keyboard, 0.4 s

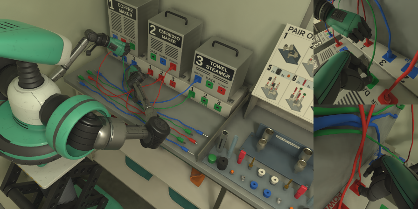R -33 938 1159, 61 38 70, -80 27 54, 13, tips 15 27 124, 15 66 125, 6 44 74, -10 40 66, -21 39 59. L -127 838 1253, 49 38 78, -70 -36 62, 0, tips 17 -40 124, 19 -56 126, 7 -44 67, -9 -41 59, -21 -40 53. Base. Camera 983, 3 71 71, 100 -4 0

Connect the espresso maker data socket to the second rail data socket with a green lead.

L> d4 w5 middle 0 0 -2 ring 0 0 -1 little -1 -1 -2
